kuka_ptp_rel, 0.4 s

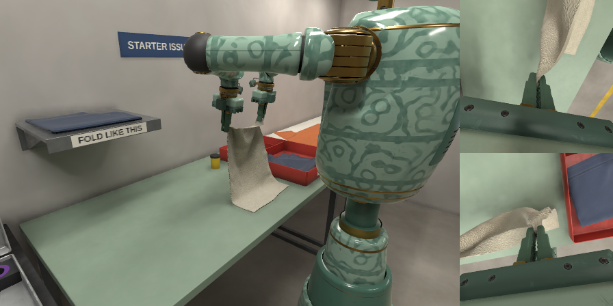R joints 100 25 -107 98 113 -86 98, 474 -94 318, 14 1 -99, 0 -100 -1, 5. L joints 95 32 -101 100 111 -92 7, 476 129 315, 14 0 -99, -99 0 -14, 3. Torso joints 481. Base. Camera -193 850 554, 63 -70 -32, -75 -67 -1

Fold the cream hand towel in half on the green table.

R: PTP_REL {A1 -1.50, A2 -0.54, A3 -0.07, A4 -1.83, A5 -2.42, A6 1.12, A7 -1.06}
R: GRIP(6.9)
L: PTP_REL {A1 -1.56, A2 -0.61, A3 0.17, A4 -1.95, A5 -2.40, A6 1.25, A7 -1.34}
L: GRIP(0.7)
